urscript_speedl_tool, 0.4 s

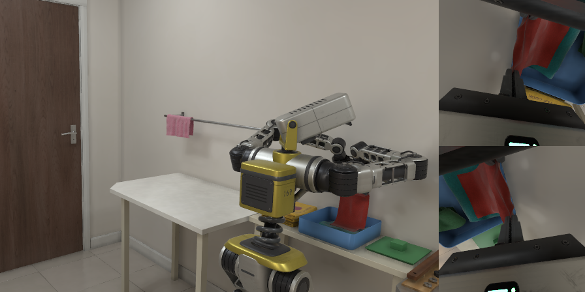R 664 446 1676, 30 92 25, 71 -39 58, 2. L 597 444 1758, 30 92 26, -71 40 -58, 3. Base. Camera 649, 1 16 99, 100 -4 0

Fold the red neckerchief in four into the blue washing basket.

speedl(in_tool([-0.002, 0.001, 0.002, -0.01, 0.00, 0.00]), a=5) # right
rq_move(248) # right
speedl(in_tool([0.000, -0.002, 0.002, 0.01, 0.00, 0.00]), a=5) # left
rq_move(247) # left
set_base([0.000, 0.000, 0.000])
